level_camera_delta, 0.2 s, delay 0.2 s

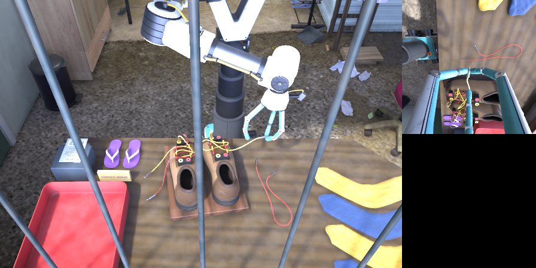R 201 868 819, -7 100 -1, -40 -4 -91, 39, tips 0 -9 199, 7 5 199, -52 30 200. Base. Camera 1835, -1 72 69, 100 2 0

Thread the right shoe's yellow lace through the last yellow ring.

R571468509501506493485t500505498i493492496m500501500 B500500500
